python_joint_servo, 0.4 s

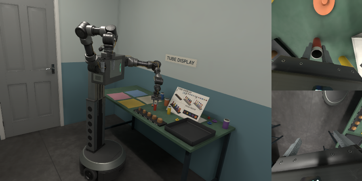R joints -6 146 8 96 -79 55 109, 385 -503 1372, 0 0 -100, 0 100 0, 110. L joints 87 36 -124 98 -56 -6 83, 489 299 860, 0 0 -100, 92 38 0, 31. Torso joints 826. Base. Camera 1148 -1592 1636, -42 86 -30, 89 46 7
right.servo_j([-0.096, 2.556, 0.135, 1.681, -1.373, 0.965, 1.909])
right.gripper.move(0.110)
left.servo_j([1.526, 0.631, -2.156, 1.710, -0.969, -0.113, 1.444])
left.gripper.move(0.031)
torso.move(0.826)
base.move(0.000, 0.000, 0.000)

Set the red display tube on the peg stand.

right.servo_j([-0.095, 2.555, 0.135, 1.682, -1.373, 0.965, 1.909])
left.servo_j([1.578, 0.648, -2.137, 1.762, -1.018, -0.093, 1.475])
left.gripper.move(0.026)
